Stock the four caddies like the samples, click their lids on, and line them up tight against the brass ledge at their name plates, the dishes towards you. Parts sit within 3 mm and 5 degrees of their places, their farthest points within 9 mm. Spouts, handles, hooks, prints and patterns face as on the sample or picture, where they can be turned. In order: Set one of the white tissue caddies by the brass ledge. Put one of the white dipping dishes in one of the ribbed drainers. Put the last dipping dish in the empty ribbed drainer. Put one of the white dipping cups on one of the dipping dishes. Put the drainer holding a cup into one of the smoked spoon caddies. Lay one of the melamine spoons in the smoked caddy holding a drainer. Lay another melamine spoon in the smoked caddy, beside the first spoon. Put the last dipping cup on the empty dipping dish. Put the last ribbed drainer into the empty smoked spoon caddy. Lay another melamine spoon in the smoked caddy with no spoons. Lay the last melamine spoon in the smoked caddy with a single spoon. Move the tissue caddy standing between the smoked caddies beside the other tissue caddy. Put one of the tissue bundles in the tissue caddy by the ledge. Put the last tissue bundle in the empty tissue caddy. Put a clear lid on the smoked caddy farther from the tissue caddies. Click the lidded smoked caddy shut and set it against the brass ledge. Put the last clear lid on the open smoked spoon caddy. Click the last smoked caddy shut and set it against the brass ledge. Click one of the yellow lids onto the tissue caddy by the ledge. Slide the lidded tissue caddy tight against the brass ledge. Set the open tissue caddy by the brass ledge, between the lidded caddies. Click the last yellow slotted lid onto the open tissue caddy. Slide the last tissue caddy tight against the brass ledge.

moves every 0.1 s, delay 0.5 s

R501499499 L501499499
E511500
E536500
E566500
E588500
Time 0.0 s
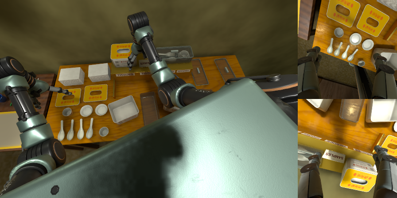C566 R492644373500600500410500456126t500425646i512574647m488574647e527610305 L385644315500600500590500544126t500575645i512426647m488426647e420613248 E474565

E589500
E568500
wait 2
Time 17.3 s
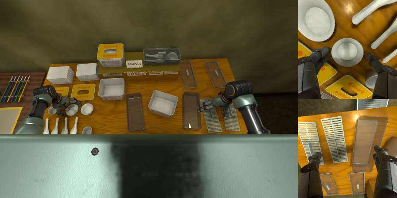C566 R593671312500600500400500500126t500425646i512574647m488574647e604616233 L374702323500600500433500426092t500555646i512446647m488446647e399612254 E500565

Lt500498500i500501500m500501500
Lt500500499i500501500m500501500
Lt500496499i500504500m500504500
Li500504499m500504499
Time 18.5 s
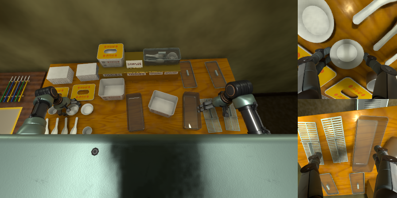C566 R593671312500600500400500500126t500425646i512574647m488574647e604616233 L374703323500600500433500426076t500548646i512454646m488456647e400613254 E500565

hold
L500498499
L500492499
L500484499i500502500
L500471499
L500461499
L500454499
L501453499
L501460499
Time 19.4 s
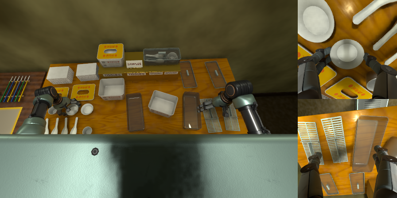C566 R593671312500600500400500500126t500425646i512574647m488574647e604616233 L374702323500600501433500426074t500547645i512455646m488456647e399612254 E500565

L501473499
L501486499
hold
L500499499
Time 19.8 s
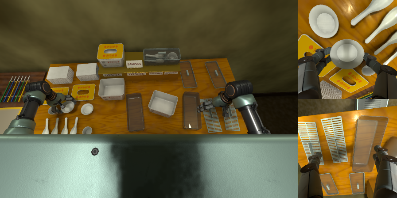C566 R593671312500600500400500500126t500425646i512574647m488574647e604616233 L374687323500600501433500426074t500547645i512456646m488456647e392608248 E500565

hold
hold
hold
L500499498
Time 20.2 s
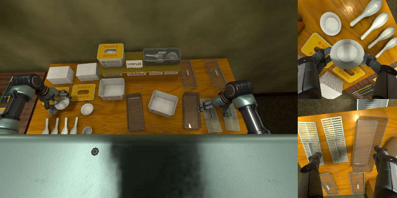C566 R593671312500600500400500500126t500425646i512574647m488574647e604616233 L374675323500600501433500426074t500547645i512456646m488456647e386603245 E500565

hold
hold
L500499499
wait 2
B500498500
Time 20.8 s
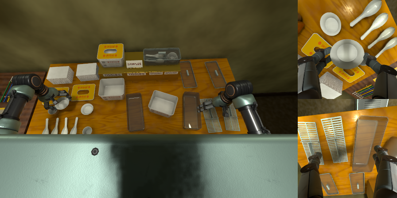C566 R593671312500600500400500500126t500425646i512574647m488574647e604616233 L374675323500600500433500426074t500547645i512456646m488456647e386603245 E500565

B499494500
B498487500
B496480500
B495473500
B494466500
B494461500
B492455500
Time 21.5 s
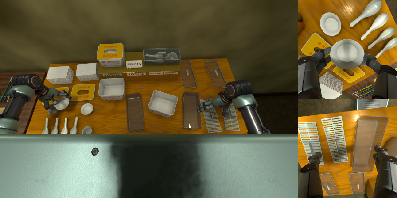C566 R593671312500600500400500500126t500425646i512574647m488574647e605616233 L374676323500600500433500426074t500547645i512456646m488456647e387603245 E500565

B491450500
B491445500
B490440500
B489438501
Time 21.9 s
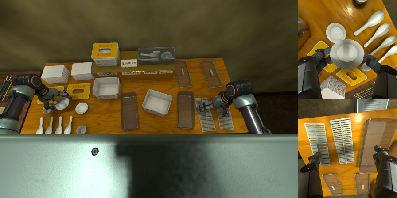C566 R594671312500600500400500500126t500425646i512574647m488574647e605616233 L374675323500600501433500426074t500547645i512456646m488456647e387603245 E500565

B488433501
B488430500
B488429500
B488428500
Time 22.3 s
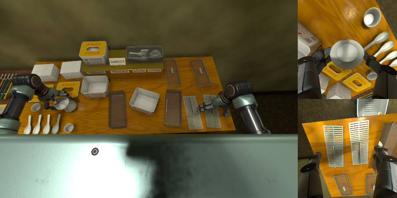C566 R594671312500600500400500500126t500425646i512574647m488574647e605616233 L374676323500600500433501426074t500547645i512456646m488456647e387603245 E500565

B488427500
B488428500
B488429501
B488431501
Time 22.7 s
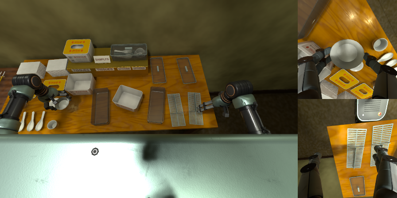C566 R593671312500600500400500500126t500425646i512574647m488574647e604616233 L374675323500600501433500426074t500547645i512456646m488456647e387603245 E500565

B488432500
B489435500
B490439500
B490442500
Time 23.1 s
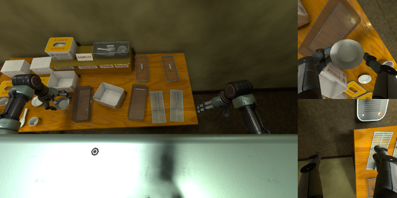C566 R593671312500600500400500500126t500425646i512574647m488574647e604616233 L374675323500600500433500426074t500547645i512456646m488456647e386603245 E500565

B491447500
B492452500
B493457500
B493463500
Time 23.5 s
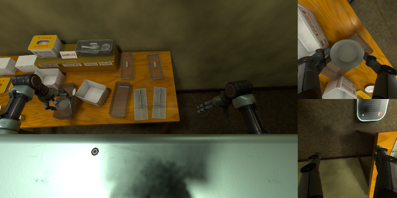C566 R592671312499600500400499500126t500425646i512574647m488574647e603616234 L373675323500600501433500426074t500547645i512456646m488456647e385603245 E500565

B495470500
B496477500
B497483500
B498490500
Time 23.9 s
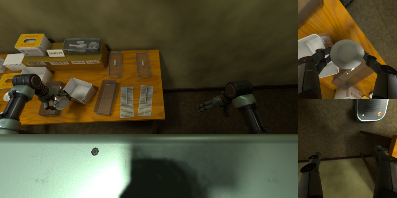C566 R593672312500600500400500500126t500425646i512574647m488574647e603616233 L373675323500600501433500426074t500547645i512456646m488456647e385603245 E500565

hold
hold
L507501499500501500500
L519502499500503500500
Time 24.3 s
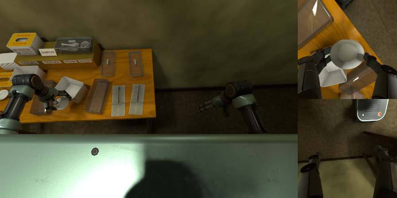C566 R592672312499600500400499500126t500425646i512574647m488574647e602616234 L373675323500600501433500426074t500547645i512456646m488456647e385603245 E500565

L535502499500505500500
L546502499500507500500
L554503500500510500500t500498500m500501500
L557504500500512500500
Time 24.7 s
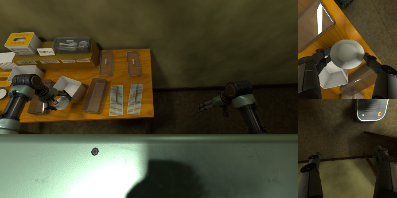C566 R593671312500600500400500500126t500425646i512574647m488574647e603616233 L374675323500600501433500426074t500547645i512456646m488456647e386603245 E500565

L559505500500512500500
L558506500500512500500
L558505501500513500500
L558505500500513500500
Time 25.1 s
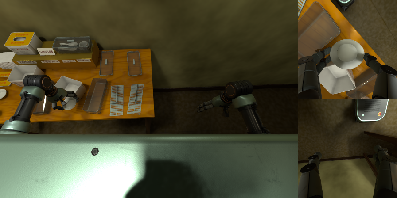C566 R593671312500600500400500500126t500425646i512574647m488574647e604616233 L387677323500600500428500431074t500547645i512456646m488456647e392608244 E500565

L558507500501512500500
L555510500501511500500
L547517500500509500500
L536523499500506500500
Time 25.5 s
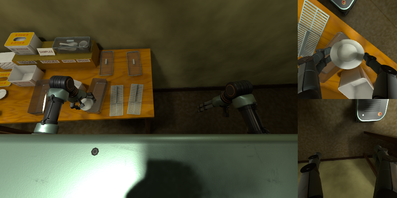C566 R593671312500600500400500500126t500425646i512574647m488574647e604616233 L411679323500600500417500445074t500547645i512456646m488456647e410620243 E500565

L522526499500504500500
L509522499
L502513499
hold
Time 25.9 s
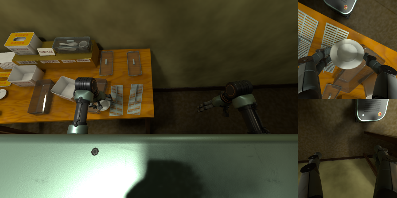C566 R593671312500600500400500500126t500425646i512574647m488574647e603616233 L436683324500600501408500461074t500547645i512456646m488456647e435627243 E500565

L499500498
hold
hold
hold
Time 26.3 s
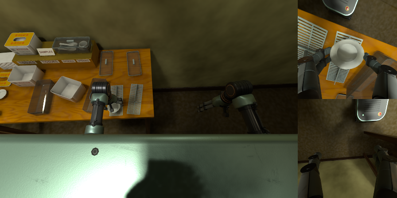C566 R593671312500600500400500500126t500425646i512574647m488574647e603616233 L447693324499600501406499467074t500547645i512456646m488456647e446627244 E500565

hold
hold
L500505500
L500512500
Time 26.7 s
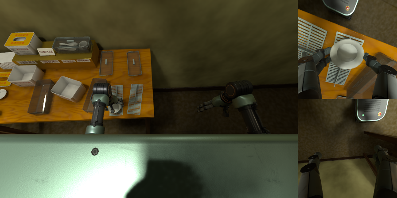C566 R593671312500600500400500500126t500425646i512574647m488574647e603616233 L447694324499600501406500467074t500547645i512456646m488456647e447627244 E500565

L500515500
L499514499
L499512499
L499509499
L500504499t500499500i500501500
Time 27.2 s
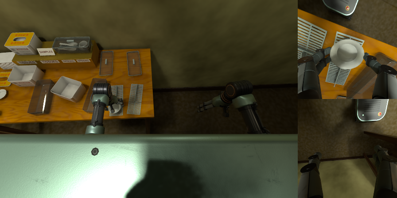C566 R593671312500600500400500500126t500425646i512574647m488574647e603616233 L447695324499600501406500467074t500547645i512456646m488456647e447627244 E500565

Lt500501500i500499500m500499500
Lt500502500i500498500m500497500
Lt500504500i500496500m500496500
Lt500505500i500495500m500495500
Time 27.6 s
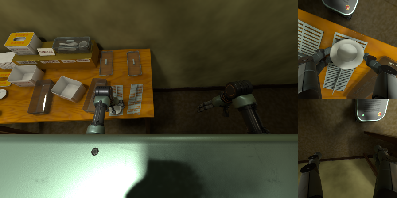C566 R593671312500600500400500500126t500425646i512574647m488574647e603616233 L447701324499600501406500467074t500547645i512456646m488456647e446627245 E500565

Li500494500m500494500
Lt500503500
hold
hold
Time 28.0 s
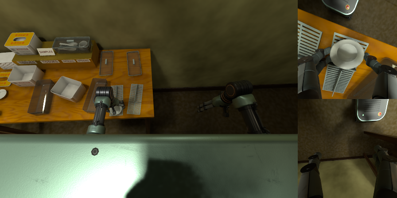C566 R593671312500600500400500500126t500425646i512574647m488574647e603616233 L447702324499600501406500467077t500548645i512454646m488455647e446627245 E500565

hold
hold
hold
hold
L499493499
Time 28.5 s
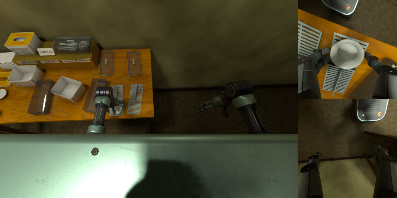C566 R593671312500600500400500500126t500425646i512574647m488574647e603616233 L447702324499600501406500467088t500553646i512448646m488448647e446627245 E500565

L499485499
L498475499
L494469497
L480466492
L466467487
L454469485
L449471483499501500500
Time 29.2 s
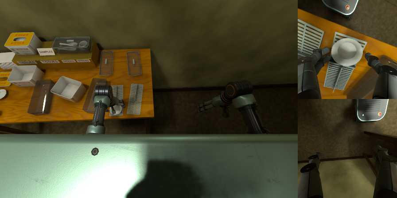C566 R593671312500600500400500500126t500425646i512574647m488574647e603616233 L447698324499600501406500467088t500553646i512448646m488448647e446627245 E500565

L450474483
L456477484
L466481488
L477486492
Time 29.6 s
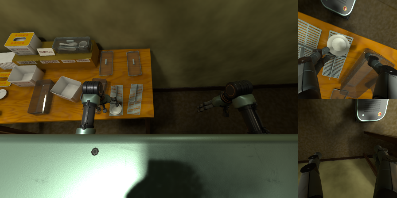C566 R593672312499600500400499500126t500425646i512574647m488574647e603616233 L437684320499600501406500467088t500553646i512448646m488448647e439627241 E500565

L489493495
hold
L500499499
hold
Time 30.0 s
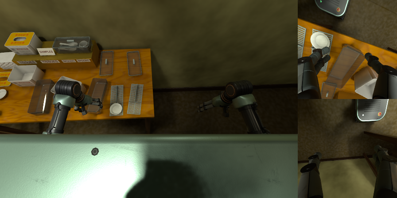C566 R593671312500600500400500500126t500425646i512574647m488574647e604616233 L418674314499600501405499468088t500553646i512448646m488448647e413621235 E500565

hold
B501502501
B502506503
B503512505
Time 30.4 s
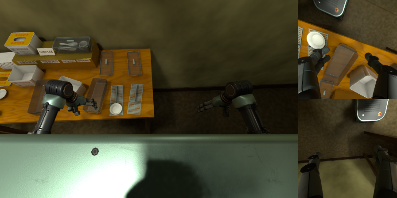C566 R593671312500600500400500500126t500425646i512574647m488574647e604616233 L413671313499600500405500467088t500553646i512448646m488448647e403616234 E500565

B505517506
B506522508
B508527510
B508531512
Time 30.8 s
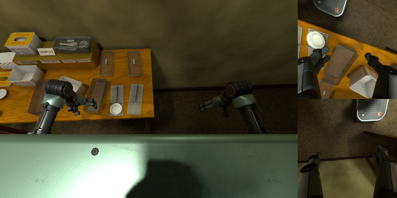C566 R593671312500600500400500500126t500425646i512574647m488574647e603616233 L413671313499600500405499467088t500553646i512448646m488448647e402616234 E500565

B510535514
B511539516
B512544517
B513548518
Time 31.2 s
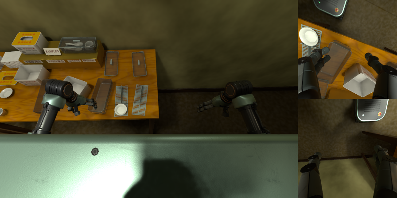C566 R592672312499600500400499500126t500425646i512574647m488574647e604616233 L413671313499600500405499467088t500553646i512448646m488448647e403616234 E500565

B514551520
B515555522
B515558523
B516561523
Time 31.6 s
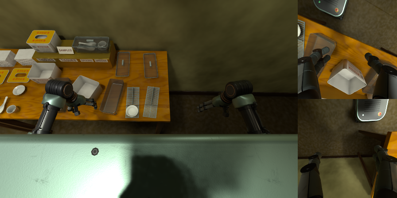C566 R592672313499600500400499500126t500425646i512574647m488574647e605616232 L413671313499600500405499467088t500553646i512448646m488448647e404616234 E500565

B517562524
B518566526
B518567526
B518571527
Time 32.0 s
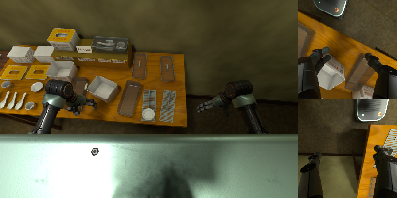C566 R593672312500600500400500500126t500425646i512574647m488574647e606616232 L413671313499600500405499467088t500553646i512448646m488448647e406616233 E500565

B518571527
B519573529
B520573529
B519572528
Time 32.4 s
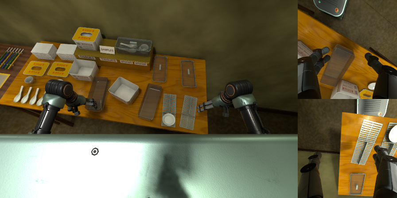C566 R593671312500600500400500500126t500425646i512574647m488574647e607616231 L413671312499600500405499467088t500553646i512448646m488448647e406616233 E500565

B519572528
B519573528
B519572528
B519572528
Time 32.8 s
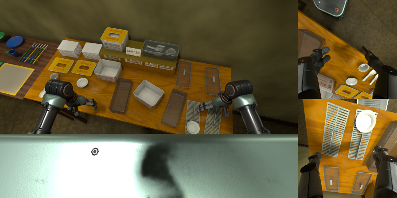C566 R593671312500600500400500500126t500425646i512574647m488574647e607616231 L413671312499600500405499467088t500553646i512448646m488448647e406616233 E500565

B518569527
B518568527
B517567526
B517565525
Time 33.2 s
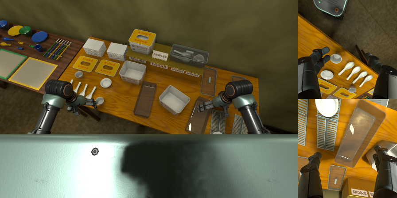C566 R593671312500600500400500500126t500425646i512574647m488574647e607616231 L413671312499600500405499467088t500553646i512448646m488448647e407616233 E500565

B516562524
B516559523
B515555522
B514552521
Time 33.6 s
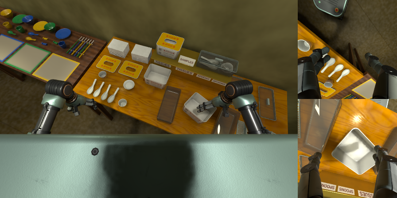C566 R593671312500600500400500500126t500425646i512574647m488574647e608616231 L413671312499600500405500467088t500553646i512448646m488448647e407616233 E500565

B513549519
B513545517
B511540515
B510536514
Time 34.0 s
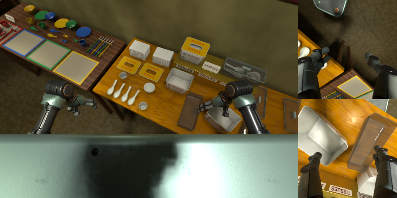C566 R593671312500600500400500500126t500425646i512574647m488574647e607616231 L413671312499600500405500467088t500553646i512448646m488448647e406616233 E500565

B509532513
B508527511
B506523509
B505518507
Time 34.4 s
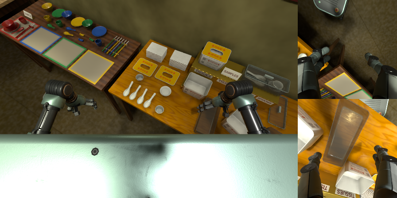C566 R593671312500600500400500500126t500425646i512574647m488574647e606616232 L413671312500600500405500467088t500553646i512448646m488448647e406616233 E500565

B504513505
B503508503
hold
hold
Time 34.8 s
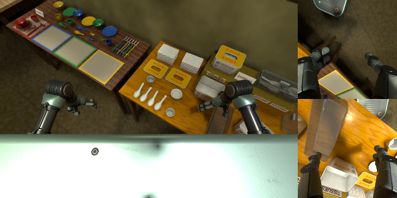C566 R593671312500600500400500500126t500425646i512574647m488574647e605616232 L413671312499600500405500467088t500553646i512448646m488448647e405616233 E500565

hold
hold
hold
hold
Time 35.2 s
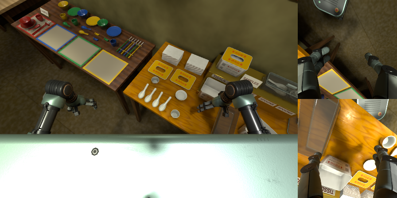C566 R593671312500600500400500500126t500425646i512574647m488574647e605616233 L413671312500600500405500467088t500553646i512448646m488448647e404616233 E500565

R494503506500503500500t500504500i500496500m500496500
R488507513500507500500t500512500i500488500m500488500
R480512523500513500500
R473516531500519500500t500510499i500489499m500489499
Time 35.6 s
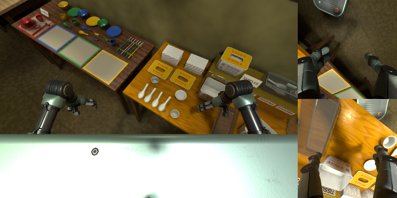C566 R593671312500600500400500500126t500425646i512574647m488574647e603616234 L413671313499600500405499467088t500553646i512448646m488448647e402616234 E500565

R467519537500524499500t500507499i500490499m500490499
R464521540500528499500t500506500i500496500m500496500
R464521541501530500500t500504500
R465521540501529500500t500501502i500495501m500495501
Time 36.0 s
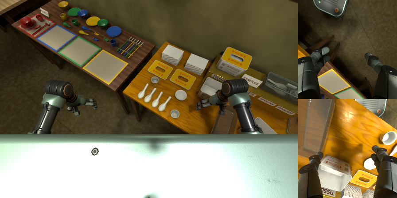C566 R589674316500600500400500507116t500433646i512566647m488566647e598619236 L413671313499600500405499467088t500553646i512448646m488448647e403616234 E500565

R468521536501525499500t500498500i500497500m500497500
R471522533501521500500t500501500i500500499m500500499
R480520523501514500500t500510500i500494500m500494500
R490516513500507500500t500503500i500501500m500501500
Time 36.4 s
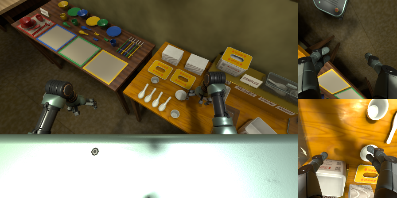C566 R575683333500600499410500543097t500442645i512556647m488556646e577625251 L413671312499600500405499467088t500553646i512448646m488448647e403616233 E500565

R496509504500503500500t500505500i500495500m500495500
R500502500501501500500t500497499i500502500m500502500
Ri500502500m500502500
hold
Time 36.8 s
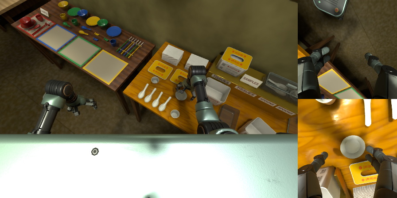C566 R562692348500600500430500572095t500442646i512554647m488554647e563622268 L413671312499600500405499467088t500553646i512448646m488448647e403616233 E500565

Rt500499500
hold
R501499500
R502499500
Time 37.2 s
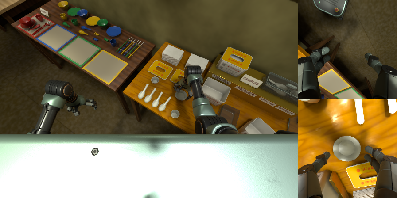C566 R560696351500600500434500575088t500447646i512552647m488552647e561620273 L413671312499600500405499467088t500553646i512448646m488448647e403616233 E500565

hold
hold
hold
hold
hold
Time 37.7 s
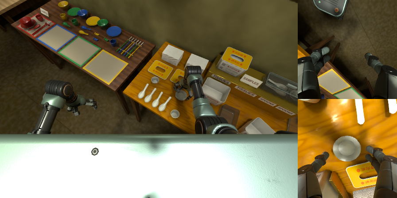C566 R560696351500600500433500575092t500445646i512554647m488554647e561620273 L413671312499600500405499467088t500553646i512448646m488448647e403616233 E500565

hold
R500508498
R500515496500500501500
R500517497
R501514499
R500508499
R500502499
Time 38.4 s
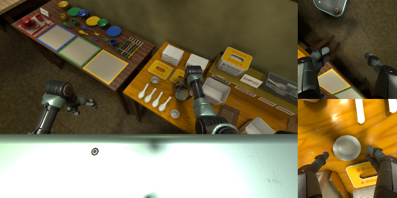C566 R561696351500600500433500575092t500445646i512554647m488554647e561620273 L413671312499600500405499467088t500553646i512448646m488448647e403616233 E500565

hold
Rt500505500i500496500m500496500
Rt500512500i500489500m500489500
Rt500503500i500499500m500499500
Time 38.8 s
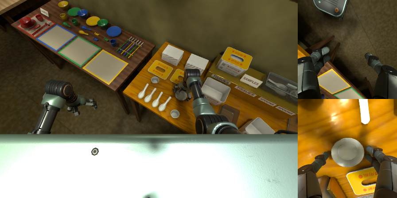C566 R560703350500600500433500575092t500445646i512554647m488554647e561619275 L413671312499600500405499467088t500553646i512448646m488448647e403616233 E500565

Ri500498500m500498500
Rt500504500i500495500m500495500
Rt500501500i500496500m500496500
Rt500503500i500496500m500496500
Rt500502500i500497500m500497500
